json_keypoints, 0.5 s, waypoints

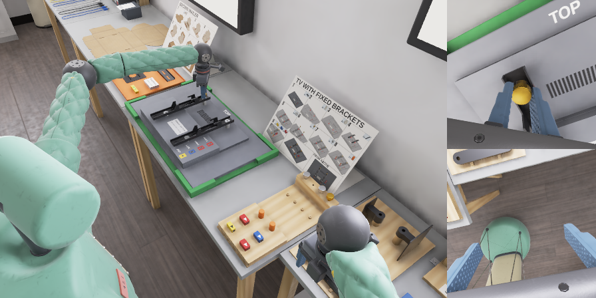R 519 -293 290, 0 0 -100, 0 -100 0, 110. L 804 709 91, 0 0 -100, -61 -79 0, 23. Camera 161 -462 1019, 39 61 -69, 84 -54 0
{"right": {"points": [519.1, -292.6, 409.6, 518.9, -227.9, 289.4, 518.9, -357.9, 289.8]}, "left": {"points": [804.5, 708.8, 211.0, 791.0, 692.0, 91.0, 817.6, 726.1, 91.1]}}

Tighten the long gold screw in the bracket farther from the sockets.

{"right": {"points": [519.1, -292.7, 409.6, 518.9, -227.8, 289.5, 518.9, -357.8, 289.7]}, "left": {"points": [804.3, 708.2, 210.7, 787.5, 711.6, 90.7, 821.2, 705.2, 90.7]}}
